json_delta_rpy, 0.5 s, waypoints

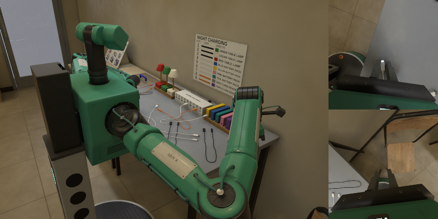R 427 -484 217, 21 -14 -97, -57 -82 0, 25. L 366 419 18, -4 26 -97, 99 16 0, 19. Base. Camera -223 -883 723, 49 74 -45, 83 -55 1

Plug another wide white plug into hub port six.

{"right": {"position": {"x": -0.2, "y": -0.1, "z": 0.0}}, "left": {"position": {"x": 9.6, "y": -13.9, "z": 50.6}, "rotation": {"roll": 0.7, "pitch": 0.1, "yaw": -2.5}}}
